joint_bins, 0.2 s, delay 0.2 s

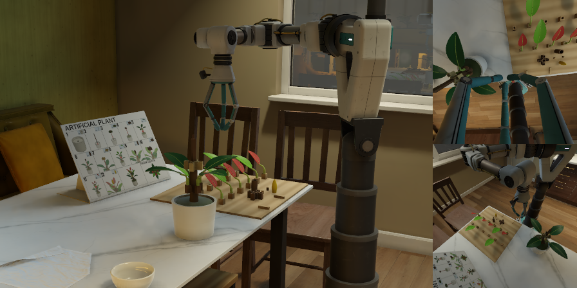R joints 83 74 -84 121 -89 86 32, 379 -259 302, 1 9 -100, -96 -27 -4, 12, tips 0 -12 199, 11 6 198, -11 6 198. Torso joints 464. Base. Camera 656 1736 698, -13 -97 -22, -99 13 1

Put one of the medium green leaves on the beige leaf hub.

119 154 125 129 128 115 131 24 128 128 128 128 128 128 128 128 128 128 128 128 128
